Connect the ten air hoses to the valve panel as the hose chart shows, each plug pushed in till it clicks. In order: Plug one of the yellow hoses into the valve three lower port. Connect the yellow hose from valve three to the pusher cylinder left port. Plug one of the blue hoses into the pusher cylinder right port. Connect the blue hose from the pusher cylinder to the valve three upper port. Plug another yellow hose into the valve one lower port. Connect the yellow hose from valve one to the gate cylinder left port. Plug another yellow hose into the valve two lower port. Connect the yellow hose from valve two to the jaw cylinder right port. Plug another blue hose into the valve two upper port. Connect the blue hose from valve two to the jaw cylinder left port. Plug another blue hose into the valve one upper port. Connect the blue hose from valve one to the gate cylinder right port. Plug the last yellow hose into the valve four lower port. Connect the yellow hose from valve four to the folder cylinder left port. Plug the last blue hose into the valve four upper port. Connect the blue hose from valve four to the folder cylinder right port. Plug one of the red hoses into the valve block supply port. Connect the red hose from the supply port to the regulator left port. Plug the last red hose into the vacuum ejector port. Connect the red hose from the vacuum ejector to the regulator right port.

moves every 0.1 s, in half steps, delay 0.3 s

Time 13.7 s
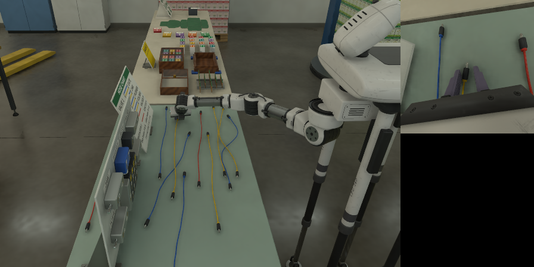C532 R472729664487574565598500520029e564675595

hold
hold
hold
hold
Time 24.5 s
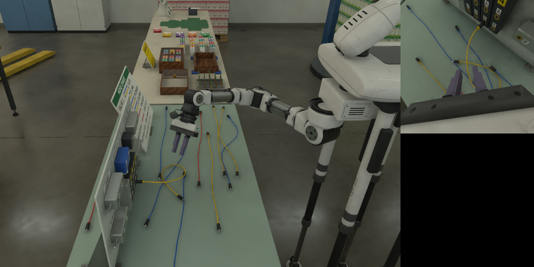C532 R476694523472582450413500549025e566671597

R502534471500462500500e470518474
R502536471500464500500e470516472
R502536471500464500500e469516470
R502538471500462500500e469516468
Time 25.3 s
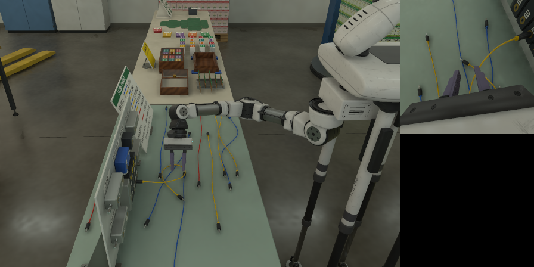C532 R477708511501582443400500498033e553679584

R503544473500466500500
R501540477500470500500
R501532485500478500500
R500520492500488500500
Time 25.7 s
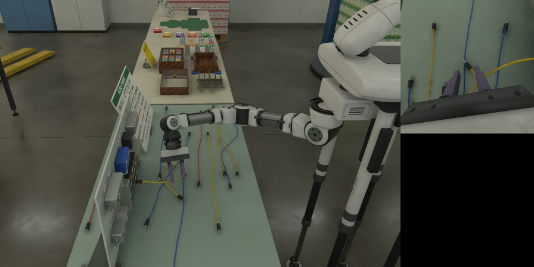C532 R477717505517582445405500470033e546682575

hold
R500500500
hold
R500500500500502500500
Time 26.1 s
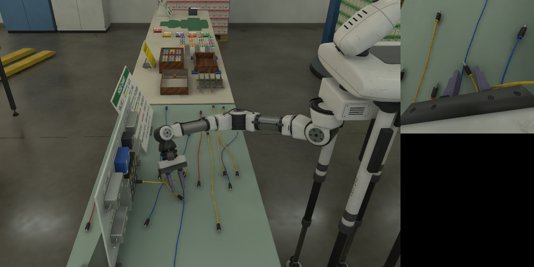C532 R477723502525582448410500457033e544684571

R502506498500514500500
R505514497500526500500
R505524497500526500500e524516528
R504530497500520500500
R502520498
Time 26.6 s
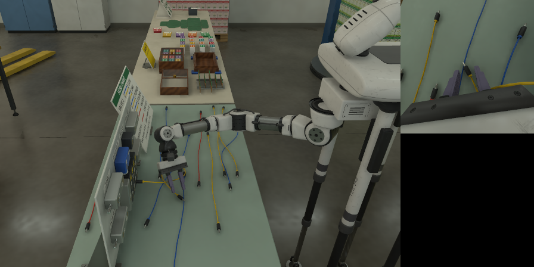C532 R477724501521582446407500464033e546686574

hold
R500500500
hold
R500500500500500500467
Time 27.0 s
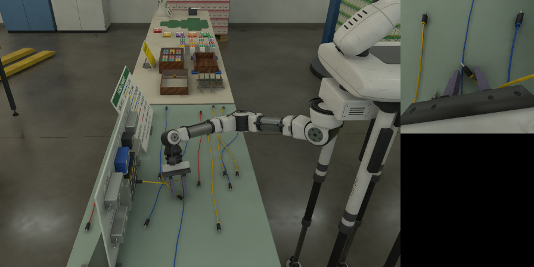C532 R478729501515582444403500475033e549688576

hold
hold
hold
hold
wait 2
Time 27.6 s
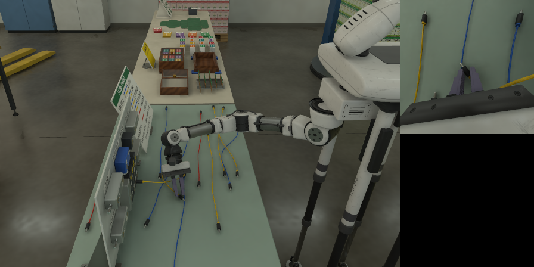C532 R478728501514582444403500475000e549688577

hold
hold
R500492498500500500526
R500476498
R500466500
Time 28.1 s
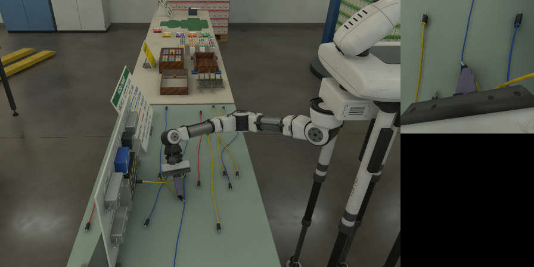C532 R478728501514582444403500475000e549688577

R500468500
R500480500
hold
hold
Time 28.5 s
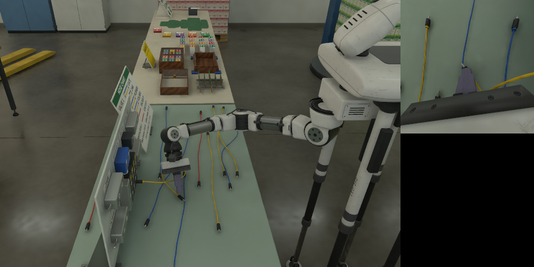C532 R478723501514582444403500475002e548686577

hold
hold
hold
hold
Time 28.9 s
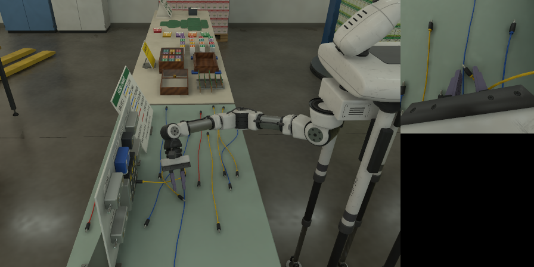C532 R478721501514582444403500475026e548685577

R499494504500496500503
R498490509500490500500
R495496513500484500500
R493506518500480500500e487488486
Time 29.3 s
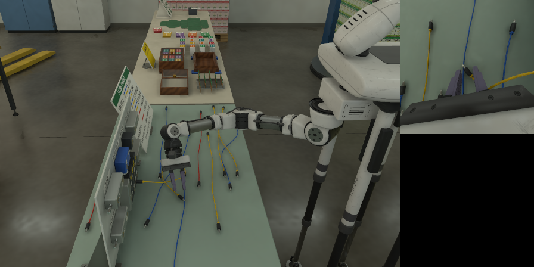C532 R478721501515582444403500475026e548685577

R493514516500482500500
R496516511500488500500
R499512506500494500500
hold
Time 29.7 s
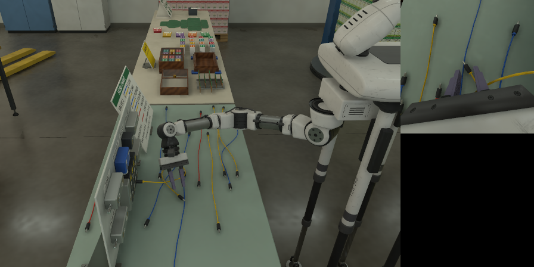C532 R477721504521582446407500463029e545683574

hold
hold
R500502498502510500500
R502504498502520500500
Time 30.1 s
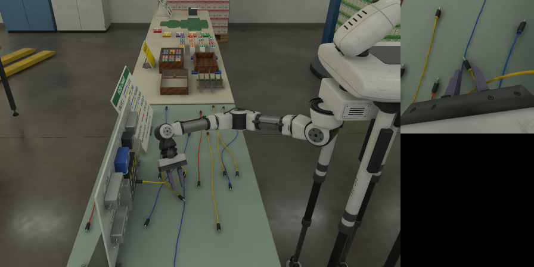C532 R477723505524582447409500459029e545684573

R504506499500526500500
R504508499498528500500
R504508499500528500500
R504510499500528500500e526506527
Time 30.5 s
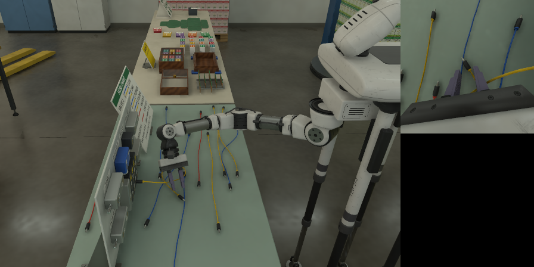C532 R477724505517582445404500471029e548686576

R504518499500522500500
R504522499500514500500
R502516498500508500500
hold
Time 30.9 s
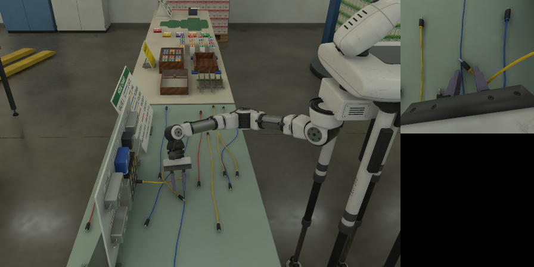C532 R478727505505582443400500491029e553688582

R500500500
hold
R500500500500500500471
hold
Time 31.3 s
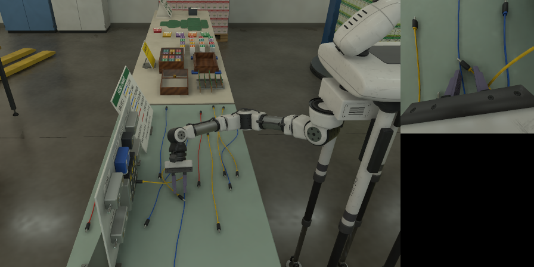C532 R478729505504582443400500494029e554689582

hold
hold
hold
hold
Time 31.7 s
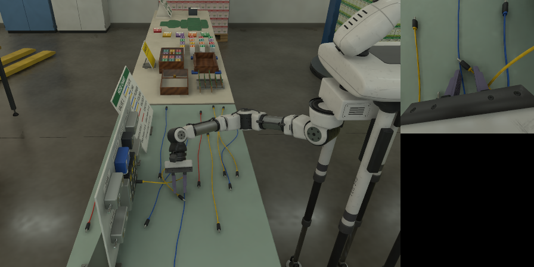C532 R478729505504582443400500494012e554689582

hold
hold
R500486500500500500526
R500472500
R500466500
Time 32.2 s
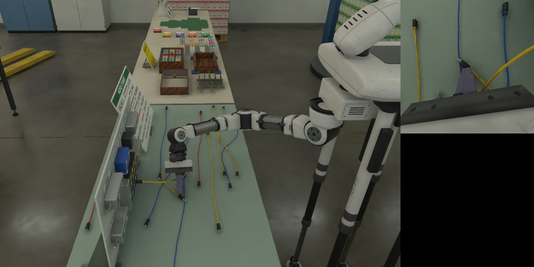C532 R478729505504582443400500494000e554689582

R500468500
R500480500
hold
hold
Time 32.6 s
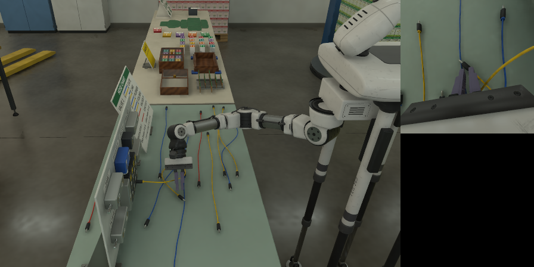C532 R478723505504582443400500494023e554687583

hold
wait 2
R498496500500490500503
R498494500500482500500
R498494500500474500500e477484480
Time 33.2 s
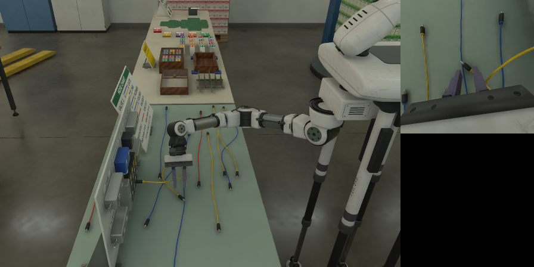C532 R478721505504582443400500494026e553686583

R498494502500466500500
R498498502500464500500
R500506500500464500500
R500510500500464500500
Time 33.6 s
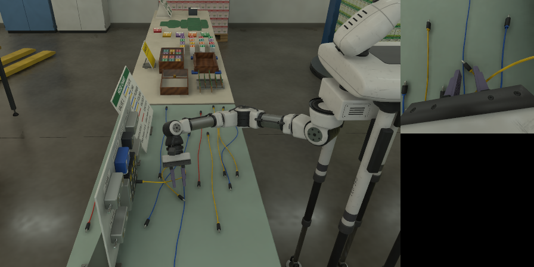C532 R478720505515582445403500475029e549684578

R498510502500466500500
R496512503500472500500
R498512502500478500500
hold
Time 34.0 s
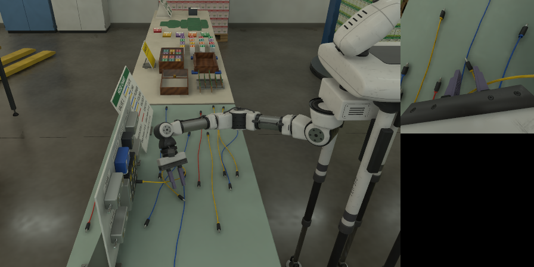C532 R478721505529582450414500450029e543683570

hold
hold
R500508490e498494498
R500514482e497500495
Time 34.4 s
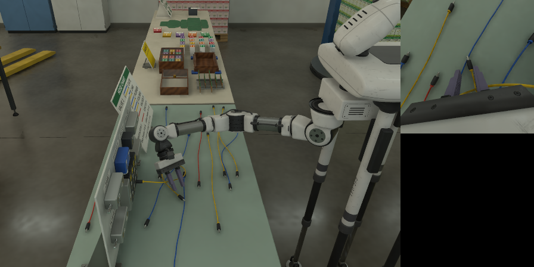C532 R477723505534582453419500441029e541683567

R501520484
R500524488500502500500
R494522491
R492516491
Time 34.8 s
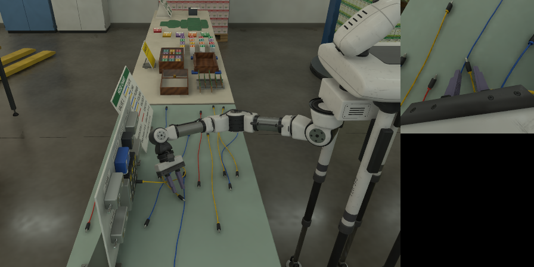C532 R477726503534582453419500442029e540683566

R494508493
R498502498
hold
hold
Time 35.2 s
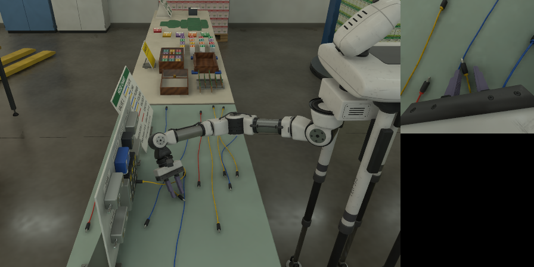C532 R476729501533582453418500442029e540685564

hold
R500502500
R500506500
R500508500
R500506500
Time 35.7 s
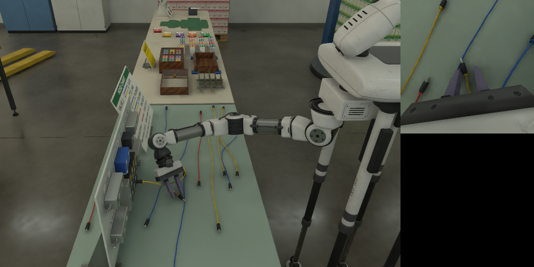C532 R476729501533582453418500442029e540685564

R500504500
R500506500
R500506500
R500500500
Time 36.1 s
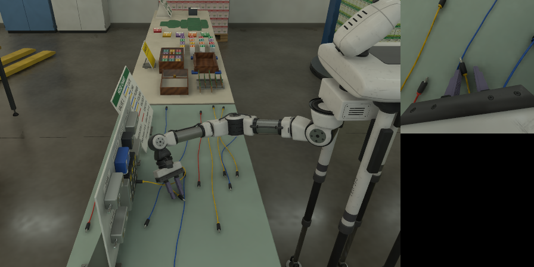C532 R476731501533582453418500442029e540686564

hold
hold
hold
hold
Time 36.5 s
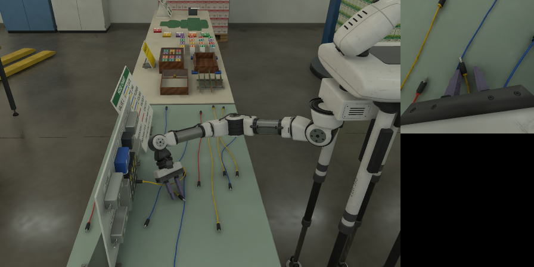C532 R476731501533582453418500442029e540686564

hold
R499500496
R507500486
R516498476
R513498483
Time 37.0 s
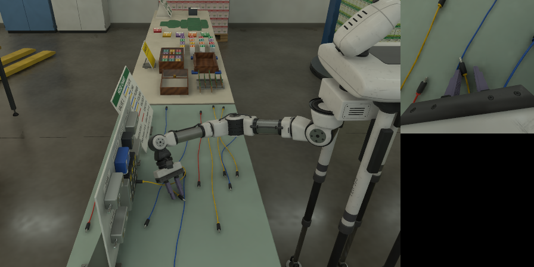C532 R476731501533582453418500442029e540686564

hold
hold
hold
R502500500500500500471
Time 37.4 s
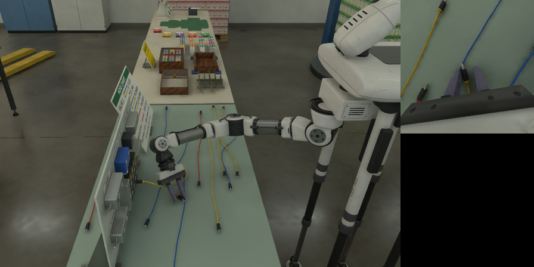C532 R478731498533582453418500442029e540687564

hold
hold
R500502500
hold
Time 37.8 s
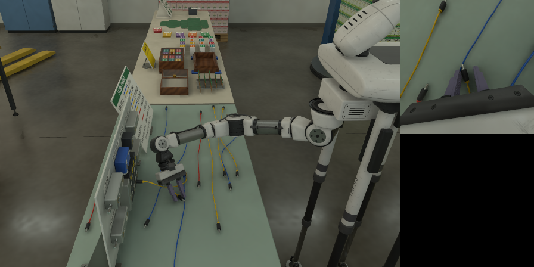C532 R478730498533582453418500442023e540687564

hold
hold
hold
R500500500500500500510
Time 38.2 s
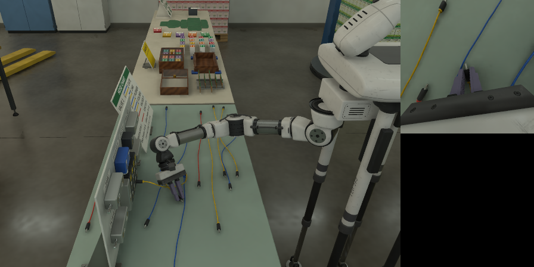C532 R478731498533582453418500442012e540687564

R500500500500500500507
hold
hold
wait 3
R500496500
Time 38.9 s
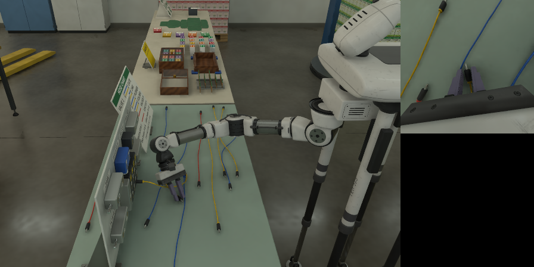C532 R478731498533582453418500442019e540687564

R497496505
R492498512
R490500512
hold
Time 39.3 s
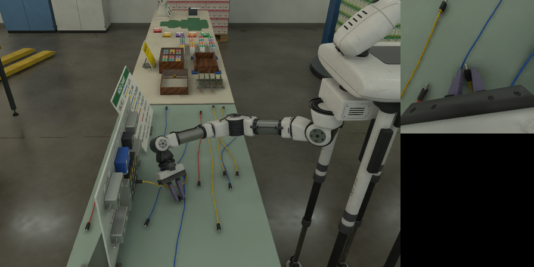C532 R478730498533582453418500442019e540687564

hold
hold
R500502500500500500480
R500504500
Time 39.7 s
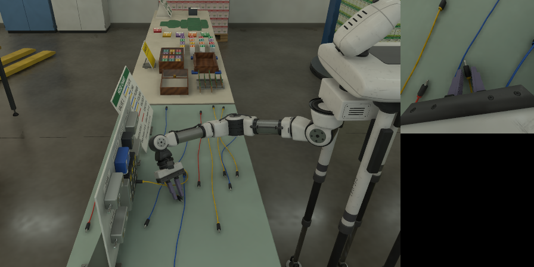C532 R477730500533582453418500442019e540686564

R500504500
hold
hold
hold
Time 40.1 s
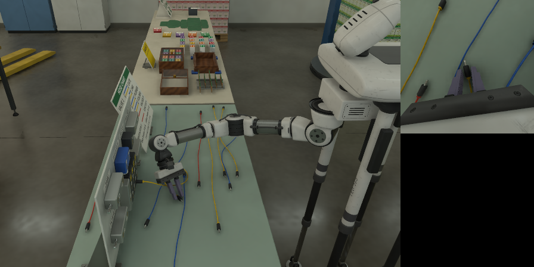C532 R477731500533582453418500442014e540687564

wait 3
R500478490500506500500
R499452478500514500500
R499432464502524500500e500472512
R497426454500532500500e499464515
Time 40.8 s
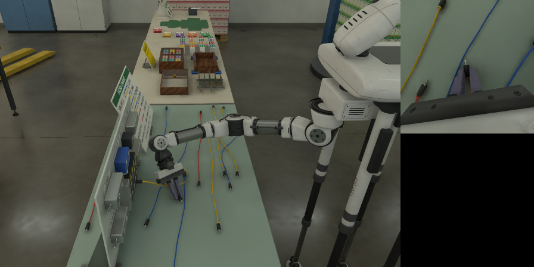C532 R477730499533582453418500443012e540686564

R494436450500536500500e500474510
R490452451500536500500e501484506
R488466453498536500500e499486504
R489474455498536500500e501488506
